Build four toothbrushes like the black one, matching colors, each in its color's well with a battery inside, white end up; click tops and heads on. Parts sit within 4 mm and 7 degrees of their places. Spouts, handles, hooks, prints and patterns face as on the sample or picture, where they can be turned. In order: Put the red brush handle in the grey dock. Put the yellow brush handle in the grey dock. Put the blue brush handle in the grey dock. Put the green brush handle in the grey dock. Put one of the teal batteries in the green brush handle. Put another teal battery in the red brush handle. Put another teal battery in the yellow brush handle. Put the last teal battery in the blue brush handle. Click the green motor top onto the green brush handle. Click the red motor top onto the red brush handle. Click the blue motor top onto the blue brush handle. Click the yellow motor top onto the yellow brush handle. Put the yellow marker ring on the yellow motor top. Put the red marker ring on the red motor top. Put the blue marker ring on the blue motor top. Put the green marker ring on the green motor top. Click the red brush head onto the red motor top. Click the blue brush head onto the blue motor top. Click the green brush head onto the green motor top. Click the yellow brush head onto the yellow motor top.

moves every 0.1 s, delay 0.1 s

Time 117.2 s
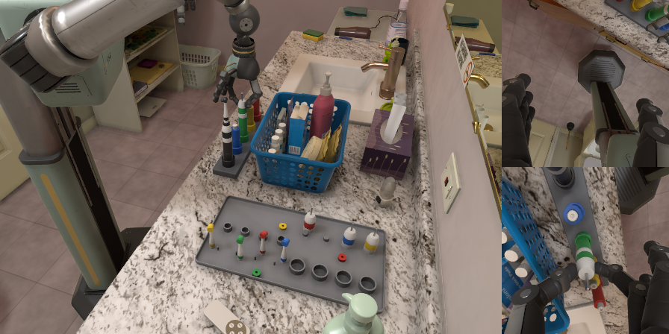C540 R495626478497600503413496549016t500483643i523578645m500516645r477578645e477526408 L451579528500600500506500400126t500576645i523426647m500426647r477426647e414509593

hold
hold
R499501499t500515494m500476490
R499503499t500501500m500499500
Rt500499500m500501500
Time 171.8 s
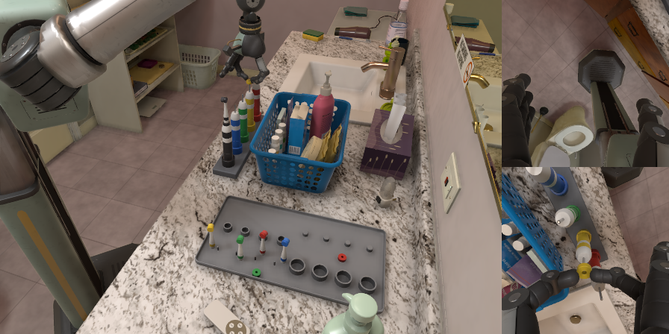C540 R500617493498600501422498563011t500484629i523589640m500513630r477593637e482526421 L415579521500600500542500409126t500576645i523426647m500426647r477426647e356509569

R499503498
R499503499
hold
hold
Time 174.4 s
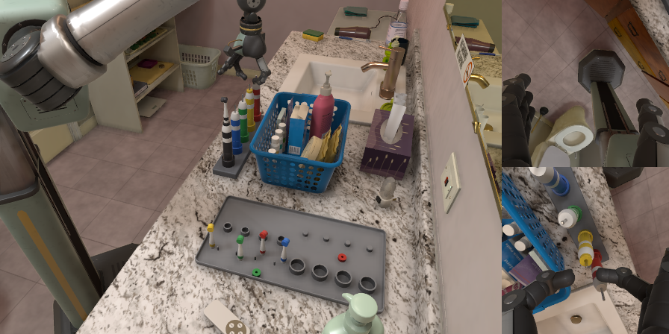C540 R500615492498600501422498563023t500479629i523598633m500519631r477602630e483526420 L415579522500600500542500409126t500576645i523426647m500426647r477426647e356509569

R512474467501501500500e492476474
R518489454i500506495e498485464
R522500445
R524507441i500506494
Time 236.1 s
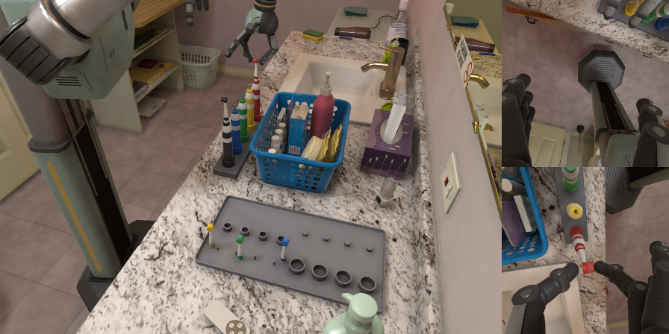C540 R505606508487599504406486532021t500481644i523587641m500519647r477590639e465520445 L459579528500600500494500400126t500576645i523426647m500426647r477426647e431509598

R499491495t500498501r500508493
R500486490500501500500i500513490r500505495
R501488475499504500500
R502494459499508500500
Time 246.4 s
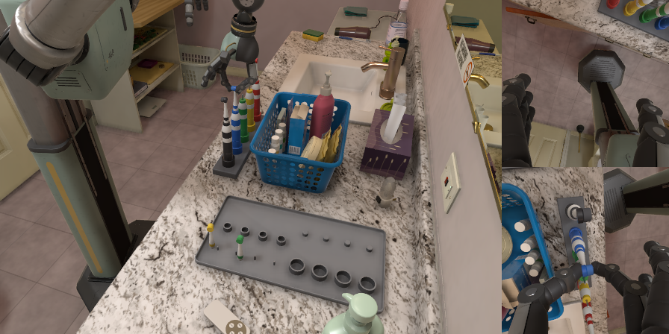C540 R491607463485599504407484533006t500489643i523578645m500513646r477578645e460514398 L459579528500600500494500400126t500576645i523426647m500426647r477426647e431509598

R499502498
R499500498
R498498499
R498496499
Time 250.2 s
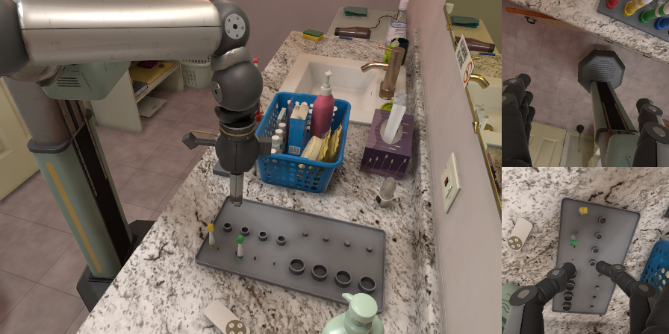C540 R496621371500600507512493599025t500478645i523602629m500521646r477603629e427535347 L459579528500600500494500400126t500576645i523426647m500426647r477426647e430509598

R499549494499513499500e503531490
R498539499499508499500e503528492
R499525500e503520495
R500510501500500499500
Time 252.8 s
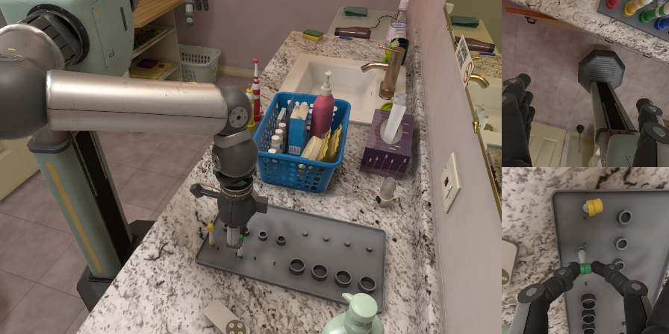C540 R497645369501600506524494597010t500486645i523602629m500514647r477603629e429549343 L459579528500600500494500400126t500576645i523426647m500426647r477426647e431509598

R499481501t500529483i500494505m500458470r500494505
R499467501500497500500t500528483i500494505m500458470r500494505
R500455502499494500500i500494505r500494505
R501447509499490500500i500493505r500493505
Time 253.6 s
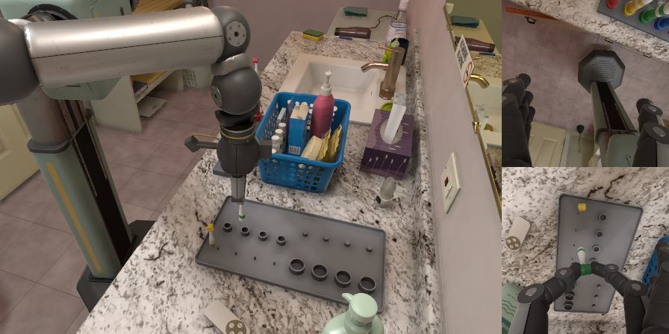C540 R498616377501600506504494600007t500488644i523587640m500512646r477589640e429536347 L459579528500600500494500400126t500576645i523426647m500426647r477426647e431509598

R508479558499479500500e526468533
R508481561500477500500i500494503r500499501e528474535
R508482562500476500500r500495502e528479537
R507482561500476500500r500496502e527481539
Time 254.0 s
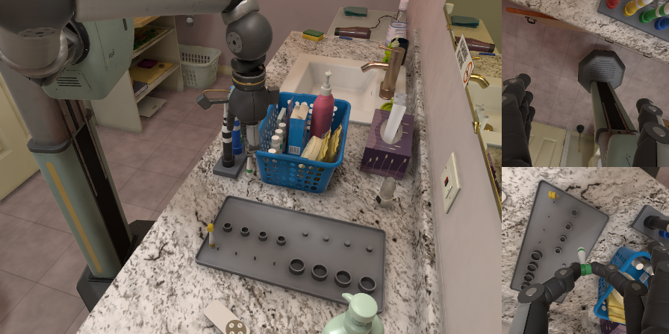C540 R502606401499600504473496596007t500488644i523581644m500512646r477588641e439522360 L459579528500600500494500400126t500576645i523426647m500426647r477426647e431509598

R507482560501475501500r500501499e525482541
R505481560501476500500e522483543
R503482561501476500500e519484545
R500481562501476500500
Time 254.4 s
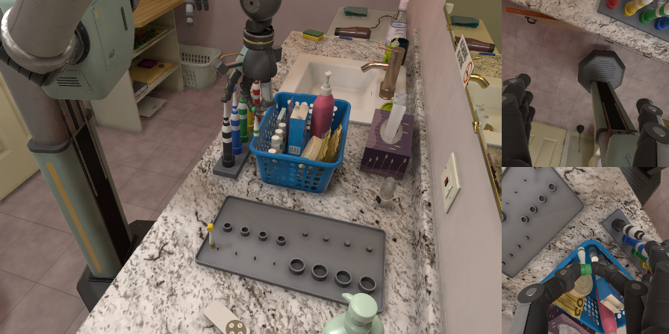C540 R505598431497600503436496577007t500488644i523578645m500512646r477583644e451512383 L459579528500600500494500400126t500576645i523426647m500426647r477426647e430509598

R496481561501478500500
R490482559501480500500
R485484557501481500500
R482490552501483500500e503491537
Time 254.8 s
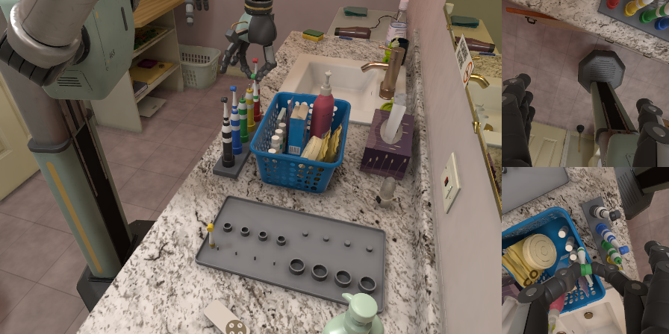C540 R503591455496600502417495555007t500488644i523578645m500512646r477584643e455508397 L459579528500600500494500400126t500576645i523426647m500426647r477426647e430509598

R481499545501487500500
R484512534501490500500
R489523523501492501500
R494524511
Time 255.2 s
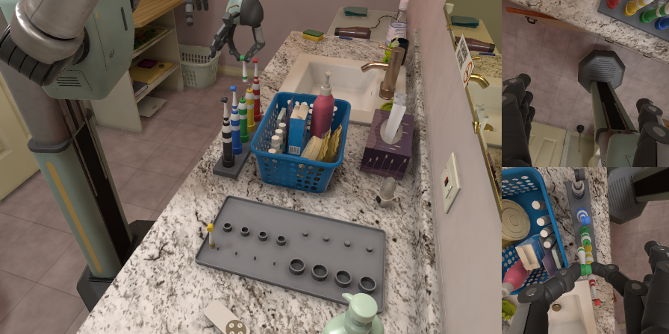C540 R496591475495600502407495536007t500488644i523578645m500512646r477584643e457506410 L459579528500600500494500400126t500576645i523426647m500426647r477426647e430509598

R497520503
R498511499
hold
R498499499500499499500
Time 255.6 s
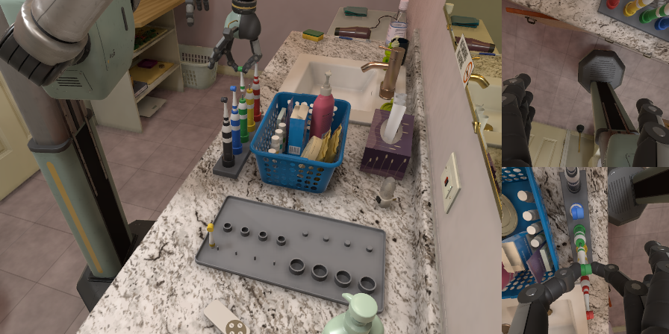C540 R495600478494600502406493533007t500488644i523578645m500512646r477584643e461510412 L460579528500600500494500400126t500576645i523426647m500426647r477426647e430509598

hold
R499499499500500500500
hold
R500501497501501502500
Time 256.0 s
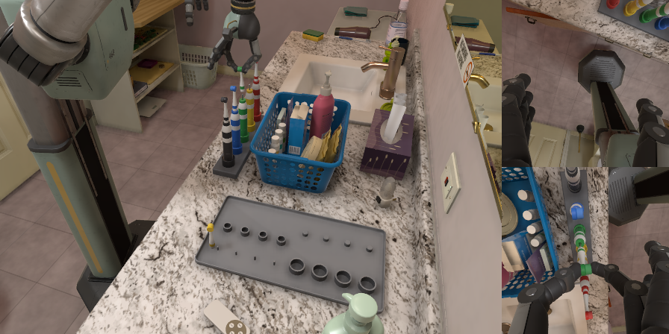C540 R494599479494600502406494533007t500488644i523578645m500512646r477584643e461510412 L459579528500600500494500400126t500576645i523426647m500426647r477426647e430509598

R501502495502501503500
R501502496
R499502498
R498503499
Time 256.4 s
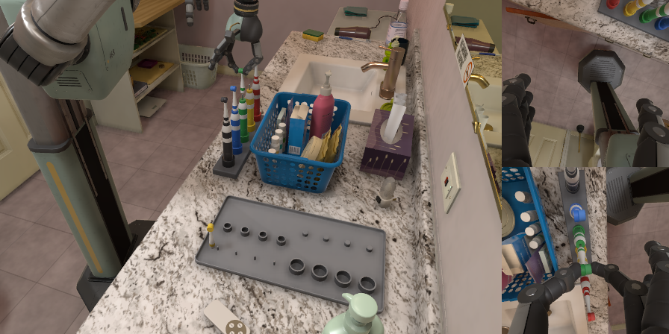C540 R495600477491600504406491533007t500488644i523578645m500512646r477584643e462511410 L459579528500600500494500400126t500576645i523426647m500426647r477426647e430509598

R499504499
R500505499500501502500
R501508499500501503500
R502509499499500503500
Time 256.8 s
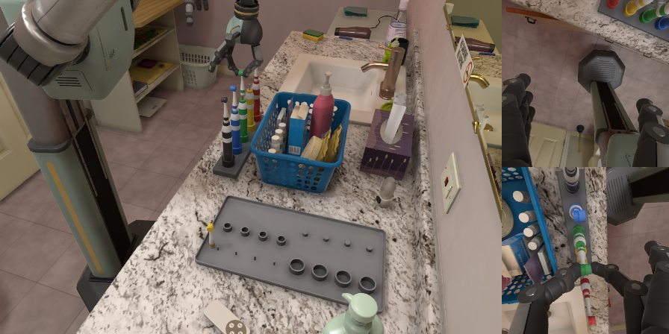C540 R495602478490599504406490534007t500488644i523578645m500512646r477584643e463513410 L459579528500600500494500400126t500576645i523426647m500426647r477426647e430509598

R501510499499499503500
R500509499
R499508498500500501500
R499509498
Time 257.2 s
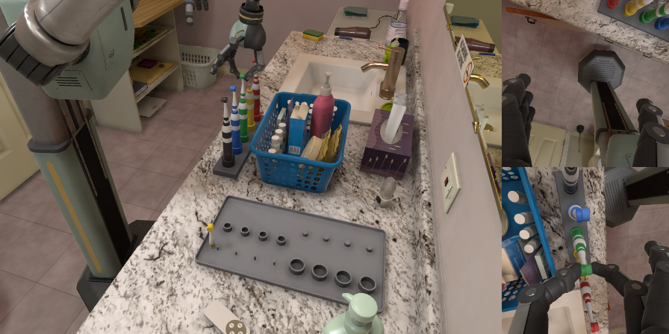C540 R496605478486599503407486534006t500489643i523578645m500513646r477584643e464514413 L459579528500600500494500400126t500576645i523426647m500426647r477426647e430509598

R499511498
R499512498
R499512498
R499511498
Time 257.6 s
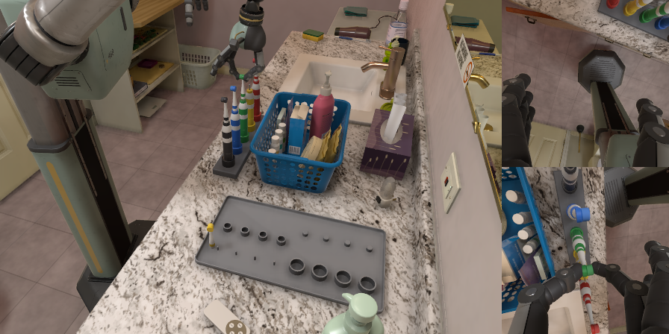C540 R496606478486599503407486534006t500490642i523578645m500514646r477584643e465515413 L459579528501600500494500400126t500576645i523426647m500426647r477426647e431509598

hold
R498505497
R498502497
R499500498
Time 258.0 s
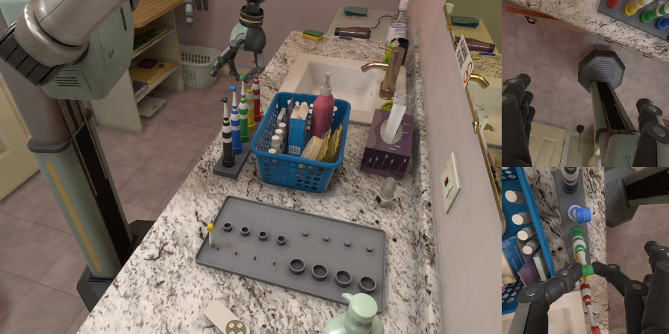C540 R496606478486599503407486534006t500490642i523578645m500514646r477584643e465516413 L459579528500600500494500400126t500576645i523426647m500426647r477426647e431509598

R499497499
R498496499
R498495499
hold
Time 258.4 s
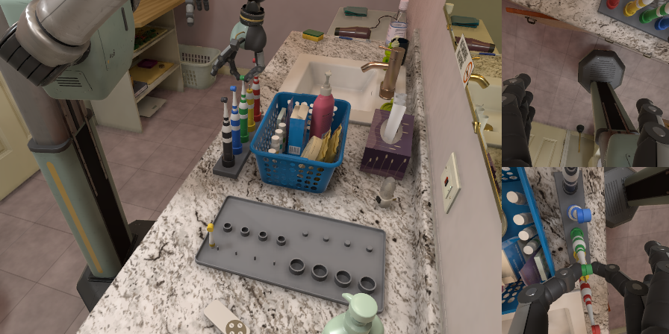C540 R496605478486599503407486534007t500489643i523578645m500513646r477584643e465515413 L460579528500600500494500400126t500576645i523426647m500426647r477426647e430509598

hold
hold
hold
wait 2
R498500498e498497501
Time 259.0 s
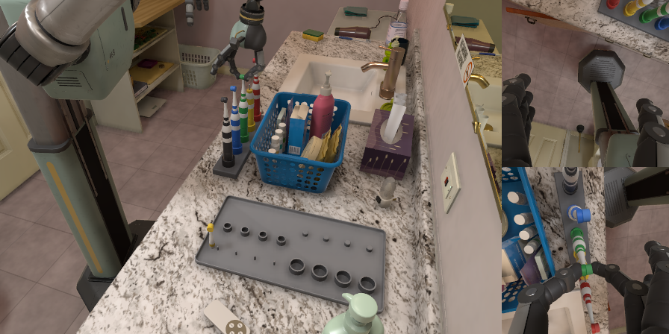C540 R496605478486599503407486534007t500489643i523578645m500513646r477584643e465515413 L459579528500600500494500400126t500576645i523426647m500426647r477426647e430509598

R498500497e498497501
hold
hold
hold
R498501499t500514493m500476488r500502499
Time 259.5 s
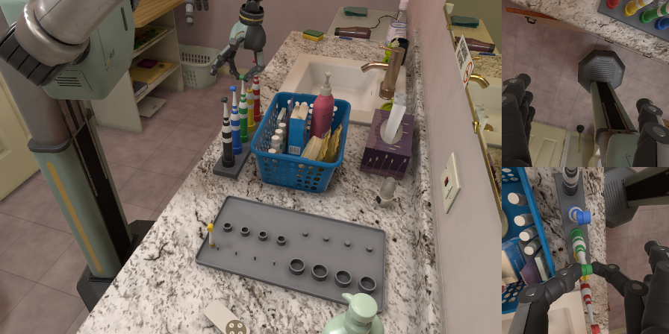C540 R496605477486599503407486534007t500489643i523578645m500513646r477584643e464514413 L459579528500600500494500400126t500576645i523426647m500426647r477426647e430509598

R498502498t500501500m500499500r500501500
R498502498t500499500m500501500
hold
R499500499t500499499r500499500
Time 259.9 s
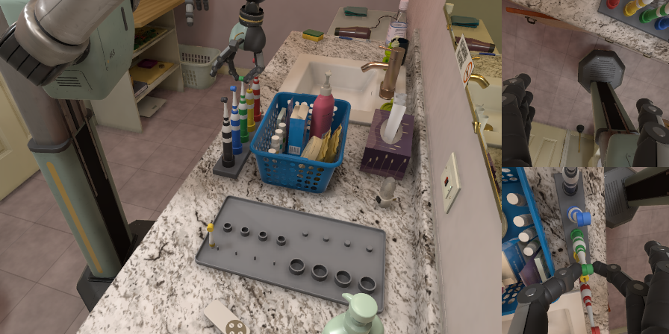C540 R496606477486599503407486534011t500487643i523578645m500516647r477584643e464514412 L459579528500600500494500400126t500576645i523426647m500426647r477426647e430509598

Rt500499500i500502499m500500499r500501500
Rt500494500i500506497m500504499r500503498
Rt500491501i500514492m500505500r500511493
Ri500516491r500512492
R498497499t500495501i500515490m500502501r500510493
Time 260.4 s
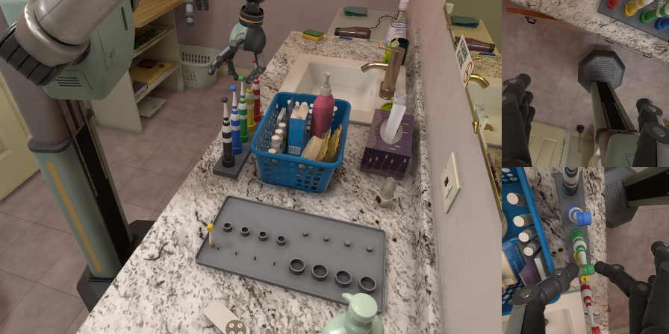C540 R496606477486599503407486534021t500481644i523587640m500519646r477590639e464514412 L459579528500600500494500400126t500576645i523426647m500426647r477426647e430509598

R499490499t500498501i500511492r500506495
R499481498500501500500i500507494r500505496
R498470494500504500500
R497464489499507500500i500502498
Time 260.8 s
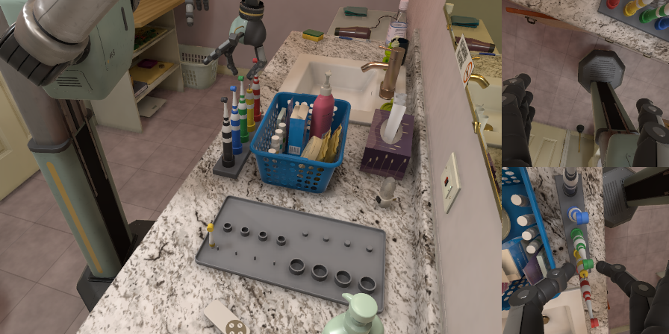C540 R496601476486599503407486535025t500478645i523601631m500521647r477598634e463512412 L459579528500600500494500400126t500576645i523426647m500426647r477426647e430509598

R495469478499508500500r500504496
R493480467499509500500i500501499e483486478
R492496454499513501500r500503497e482491466
R490509444498516501500e486501456
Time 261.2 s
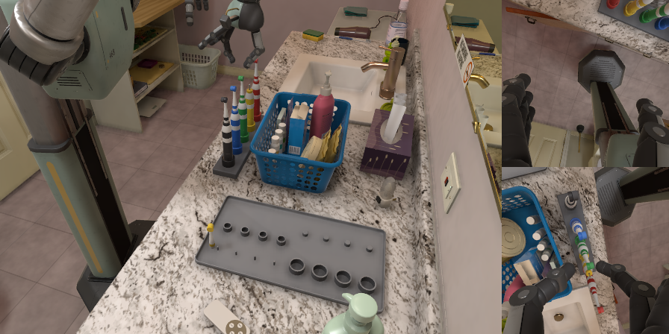C540 R494589466487599503413487547025t500478645i523602629m500521647r477599632e456506406 L459579528500600500494500400126t500576645i523426647m500426647r477426647e430509598

R489518439498518501500e489511450
R489520439498520501500e487515451
R489520438497522502500r500504496e484517452
R488519439497522502500e482517455
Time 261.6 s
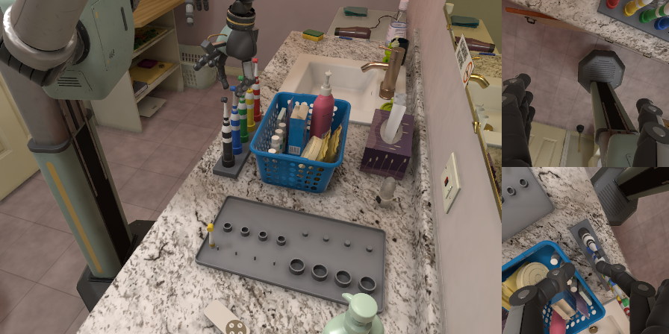C540 R490597440486599505430487570025t500478645i523602629m500521647r477600632e449509384 L460579528500600500494500400126t500576645i523426647m500426647r477426647e430509598

R488520440497523501500e480518458
R489520440497523501500e478520461
R489520439497522502500e477521464
R489520440497521502500e477521468
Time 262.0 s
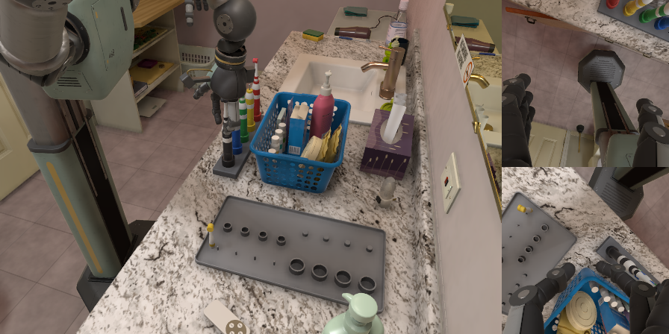C540 R486606413486599506458488590025t500478645i523602629m500521647r477600632e440517365 L459579528500600500494500400126t500576645i523426647m500426647r477426647e430509598

R490521440496521501500e476522470
R490523442496520501500e478524473
R491530450497517501500e483525478
R492538459498514501500
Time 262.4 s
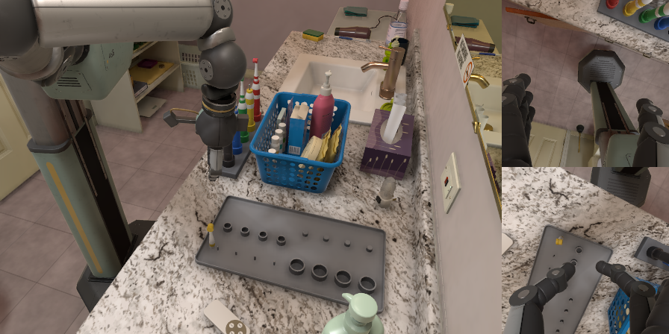C540 R482616388486599507488491599025t500478645i523602629m500521647r477600632e429528351 L459579528500600500494500400126t500576645i523426647m500426647r477426647e431509598

R495544472498512501500
R497544485498510501500
R498536495498506500500
R498524500
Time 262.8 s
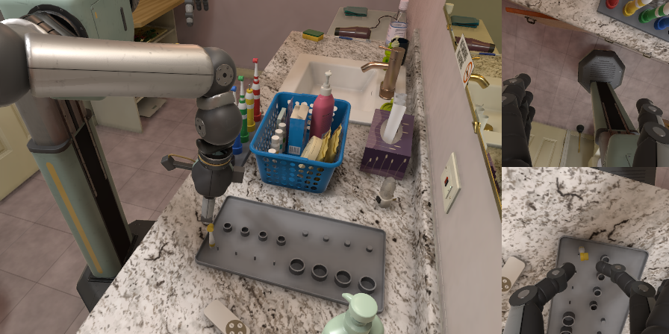C540 R480635376485599508505493600025t500478645i523602629m500521647r477600632e426539345 L459579528500600500494500400126t500576645i523426647m500426647r477426647e431509598

R499511501
hold
R499499501
hold
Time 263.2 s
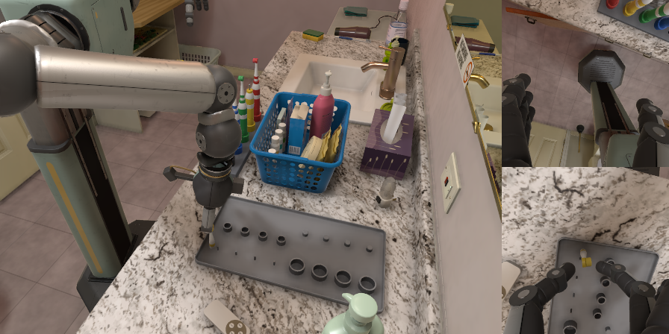C540 R480639376485599507505494600025t500478645i523602629m500521647r477600632e427542344 L459579528500600500494500400126t500576645i523426647m500426647r477426647e430509598

hold
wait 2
R499498502
hold
hold
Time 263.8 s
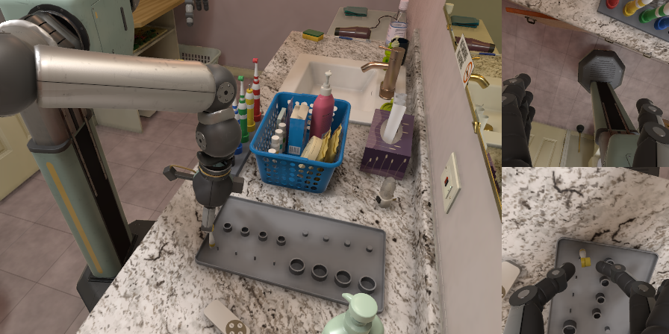C540 R480639377486599507505494600025t500478645i523602629m500521647r477600632e427541344 L459579528500600500494500400126t500576645i523426647m500426647r477426647e430509598

hold
R500505501
R500511502e506508500
R499513502e505511499
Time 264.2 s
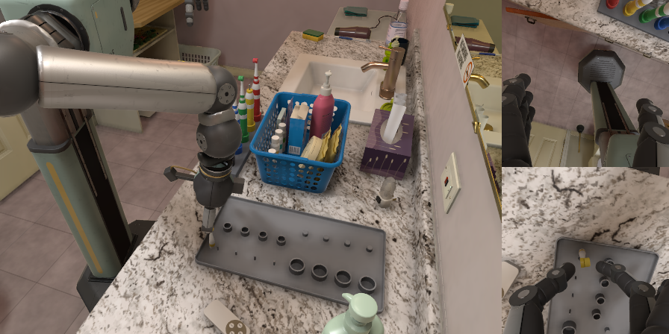C540 R481641377485599507505494600025t500478645i523602629m500521647r477600632e428542344 L459579528500600500494500400126t500576645i523426647m500426647r477426647e431509598

R499512501t500501500m500498500r500503497e504510499
R499507500t500505500m500495500e503506500
R499502501m500495500
R499500501t500505500m500495500
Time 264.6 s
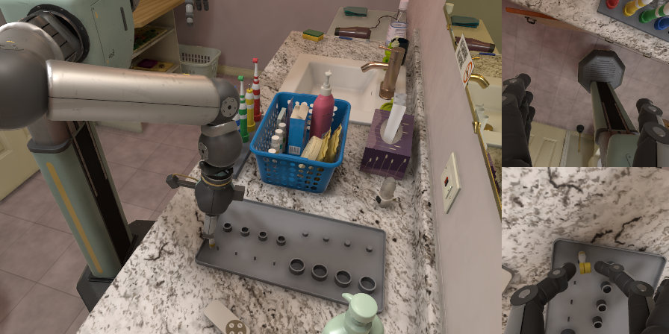C540 R481645377485599507505494600020t500480645i523602629m500518647r477599632e429546344 L459579528500600500494500400126t500576645i523426647m500426647r477426647e431509598

Rt500505500m500495500
Rt500505500m500495500
Rt500505500m500495500
Rt500505498m500491496r500503497
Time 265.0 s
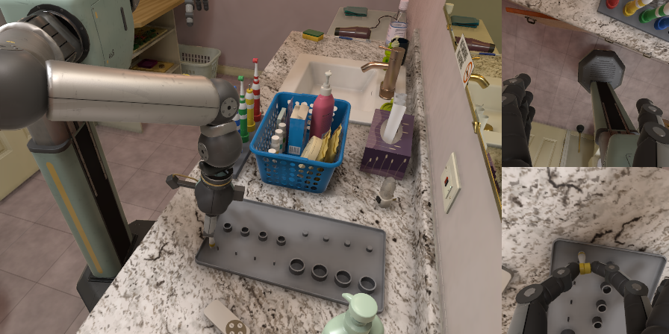C540 R481645377485599507505494600011t500485645i523602629m500514647r477599632e429546344 L459579528500600500494500400126t500576645i523426647m500426647r477426647e430509598

R499498500t500516492i500495504m500474486r500501499
R499491501t500526485i500494505m500460473r500498502
R498482504t500529482i500494505m500458469r500495504
R494476514500498500500i500494505m500458470r500494504
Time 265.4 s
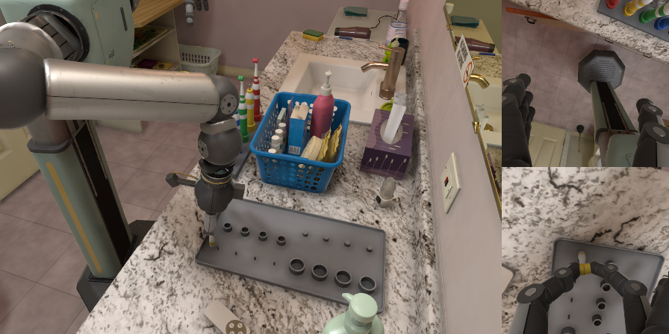C540 R481643378486599507505494600007t500487644i523598633m500512646r477597634e429545344 L459579528500600500494500400126t500576645i523426647m500426647r477426647e430509598

R490474526500496500500t500528484i500494505r500494504
R486475541499492499500t500527484i500493505m500457469r500494504
R482476553500488499500i500493504r500493504e513480513
R480477558500486499500i500494504r500493504
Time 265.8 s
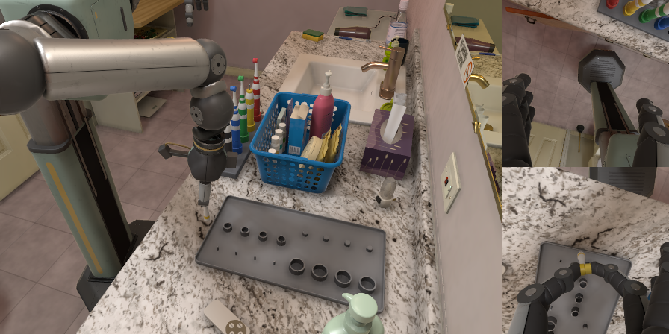C540 R476633391486599505496494600007t500488643i523591638m500512646r477589639e428541345 L459579528500600500494500400126t500576645i523426647m500426647r477426647e430509598

R481477559500484499500i500493504
R483477559500482500500i500493504r500495503
R486477559501481500500i500496502r500496502e529471536
R490476560501480500500i500497501e529469542
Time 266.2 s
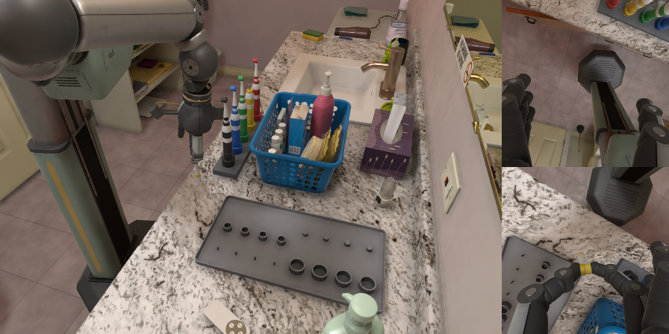C540 R469623416487599501472495596007t500488643i523583643m500512646r477583643e438531354 L459579528500600500494500400126t500576645i523426647m500426647r477426647e431509598

R494475560500480500500e528470547
R498475561500479500500i500497501r500498501e527472552
R502475560501479500500e523475554
R506474559501480500500e519478556
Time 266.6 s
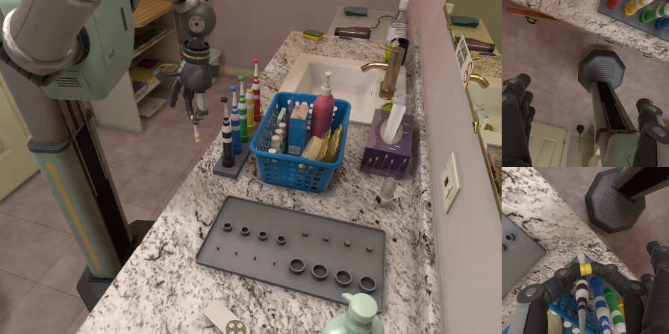C540 R467613442488599496444496583007t500488643i523580644m500512646r477580645e450517375 L459579528500600500494500400126t500576645i523426647m500426647r477426647e431509598

R510474559500480500500e515480559
R514475558500480501500e510482562
R518476556500481501500e504484561
R526475553500482500500e499486562
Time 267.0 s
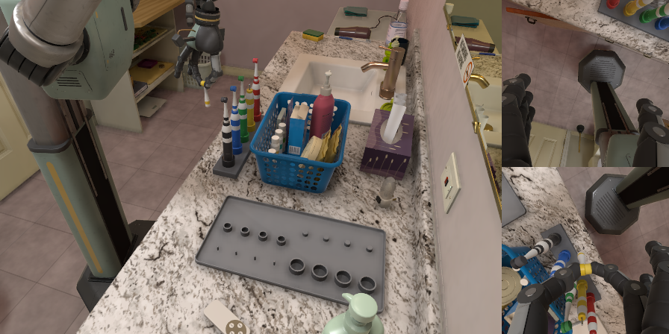C540 R472602468488599492422496562007t500488643i523579644m500512646r477579645e456508400 L459579528500600500494500400126t500576645i523426647m500426647r477426647e431509598

R533477548500483500500e496489563
R540481539500485501500e494494561
R545487531501487501500e494501558
R542498522501490500500
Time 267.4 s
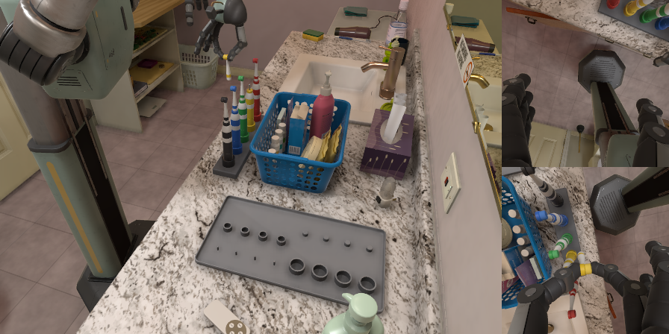C540 R487593488488599488409494542007t500488643i523579644m500512646r477579645e455503428 L459579528500600500494500400126t500576645i523426647m500426647r477426647e431509598

R532509514500493499500
R519516507
R508517503
R501510499
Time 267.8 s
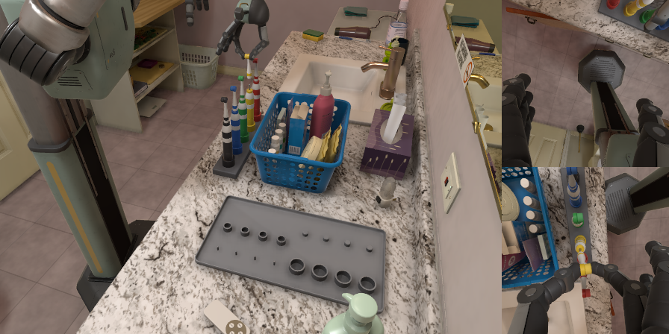C540 R499598494489599487406494534007t500488643i523579644m500512646r477579645e455508444 L460579528500600500494500400126t500576645i523426647m500426647r477426647e431509598

hold
R498499499
hold
hold
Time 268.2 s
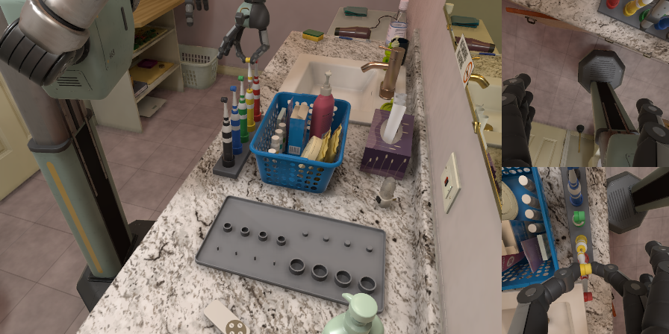C540 R500600494490599488406494534007t500488643i523579644m500512646r477579645e457509444 L459579528500600500494500400126t500576645i523426647m500426647r477426647e431509598

hold
R499500498
R499500497
R498499497
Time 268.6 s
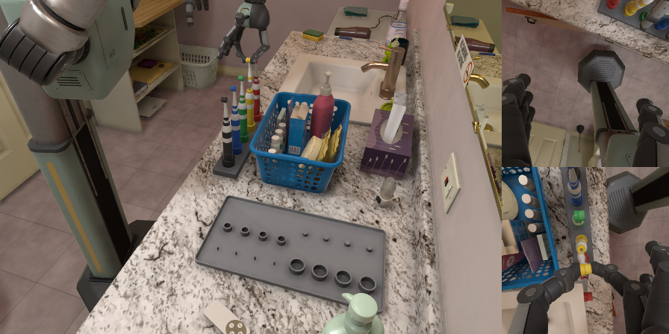C540 R500600494490599488406494534007t500488643i523579644m500512646r477579645e457509444 L459579528500600500494500400126t500576645i523426647m500426647r477426647e431509598

hold
R499499499500499500500
hold
R499501499501500501500
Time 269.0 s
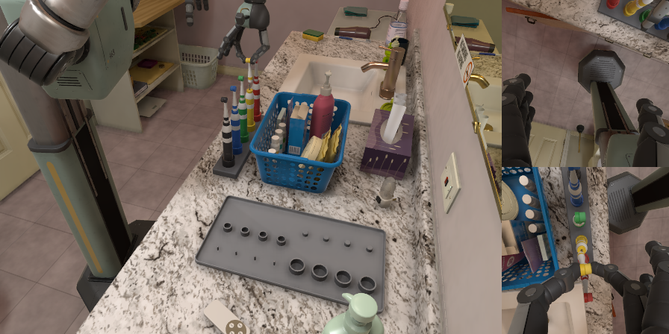C540 R500600493490599487406494533007t500488643i523579644m500512646r477579645e457509443 L459579528500600500494500400126t500576645i523426647m500426647r477426647e431509598

R499503498502499504500
R499505497502499504500
R499505498
R500506498500500501500
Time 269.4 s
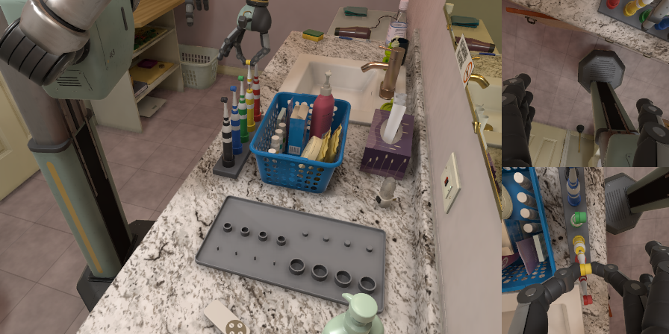C540 R500602493485598489406490532007t500488643i523579644m500512646r477579645e458511443 L459579528500600500494500400126t500576645i523426647m500426647r477426647e431509598

R500507498500500502500
R500508498501500503500
R501510498501500504500
R501511498
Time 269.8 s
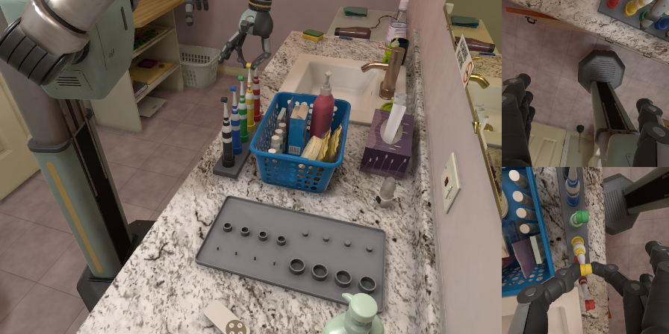C540 R500604493482598490406486532006t500488643i523579644m500512646r477579645e460513443 L459579528501600500494500400126t500576645i523426647m500426647r477426647e431509598

R500508499
R499509499500500501500t500526486i500499501
R498510498
R499511498t500526485m500457470
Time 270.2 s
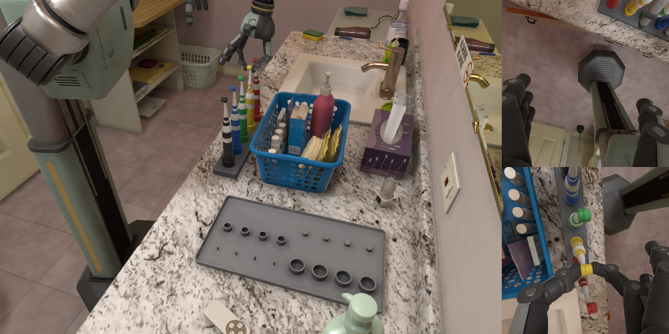C540 R501606493480598491407484532006t500488643i523579645m500512646r477579645e461514444 L459579528501600500494500400126t500576645i523426647m500426647r477426647e431509598

R499512498
R499510498
hold
R498507498
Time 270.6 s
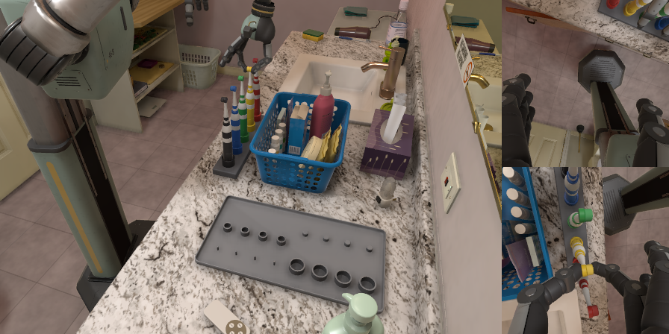C540 R501607493480597491407484532006t500489642i523578645m500513646r477579645e462515444 L459579528500600500494500400126t500576645i523426647m500426647r477426647e431509598

R499504498
R499501498
R499499499
R498497499
R498496498
